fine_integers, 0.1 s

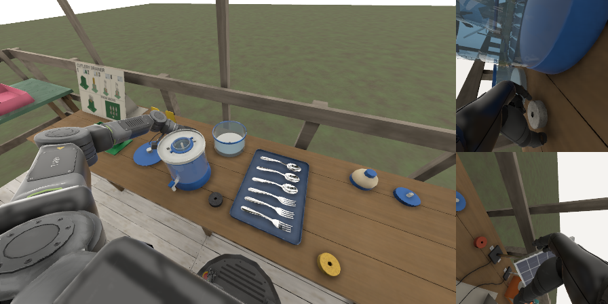R 499 -618 321, 7 -64 -76, 99 10 0, 96, tips 15 -12 123, 21 106 124, 4 106 125, -13 107 122, -28 104 102. L 540 423 20, 57 -5 -82, 9 100 0, 48, tips 15 -4 124, 15 -90 126, 6 -43 75, -10 -40 66, -21 -39 60. Base. Head 24 45. Camera 95 33 576, 60 29 -75, 40 -91 -3
49906,-61824,32085,17071,18911,-6239,9600,1505,-1207,12306,2107,10568,12423,398,10634,12532,-1252,10670,12162,-2813,10438,10222,53952,42318,1956,1107,25322,-287,4805,1532,-382,12448,1488,-9029,12561,619,-4344,7461,-973,-3999,6638,-2145,-3911,5999,0,0,0,4173,7857

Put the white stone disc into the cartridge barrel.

49917,-61819,32076,17074,18909,-6226,9600,1492,-1200,12307,2112,10562,12425,393,10631,12533,-1256,10666,12164,-2815,10434,10224,53956,42322,1971,1105,25319,-286,3252,1534,-1516,12448,1489,-7946,12561,620,-4345,7480,-988,-4000,6602,-2110,-3844,5946,7,5,1,4173,7857
